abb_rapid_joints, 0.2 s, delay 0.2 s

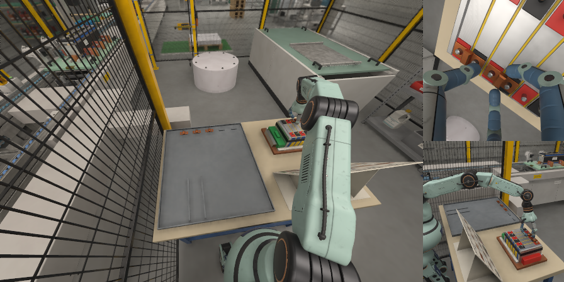R joints 28 59 46 -15 59 -111, 617 -409 129, 6 -33 -94, 2 94 -33, 40, tips 0 -29 147, 23 15 145, -23 16 145. Torso joints 319. Base. Camera 44 200 705, 63 -9 -77, -14 -99 0
MoveAbsJ [28.5,59.3,46.1,-15.3,59.1,-111.2], vmax, fine, tool0;
g_MoveTo 40.4;
Set_thumb [0.0,-28.7,146.7];
Set_index [23.1,15.0,144.9];
Set_middle [-23.5,15.9,144.8];
Set_torso [318.5];
Set_base [0.0,0.0,0.0];

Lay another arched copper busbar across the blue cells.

MoveAbsJ [28.5,59.2,45.9,-15.3,59.4,-111.3], vmax, fine, tool0;
g_MoveTo 43.0;
Set_thumb [0.0,-28.9,146.7];
Set_index [27.2,15.2,147.9];
Set_middle [-25.5,14.9,146.8];
